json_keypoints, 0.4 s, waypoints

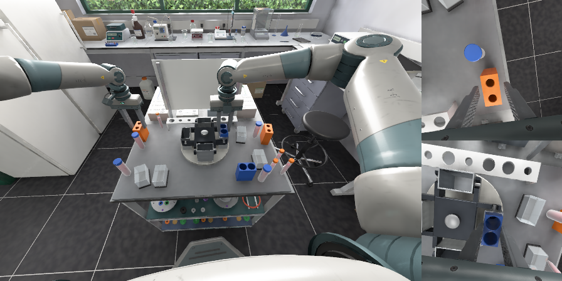R 610 -139 135, 0 0 -100, -9 -100 0, 36. L 724 288 106, 0 0 -100, 14 99 0, 56. Base. Camera 135 -10 600, 66 -9 -75, -14 -99 0
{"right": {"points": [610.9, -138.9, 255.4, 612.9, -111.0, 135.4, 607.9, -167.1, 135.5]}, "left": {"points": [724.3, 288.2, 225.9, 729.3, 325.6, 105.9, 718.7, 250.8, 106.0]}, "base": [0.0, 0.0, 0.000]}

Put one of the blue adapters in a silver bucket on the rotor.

{"right": {"points": [611.1, -138.9, 246.2, 612.8, -116.0, 126.2, 608.7, -162.0, 126.3]}, "left": {"points": [723.5, 287.8, 225.9, 728.5, 325.1, 105.8, 717.9, 250.3, 105.9]}, "base": [0.1, 0.1, 0.000]}
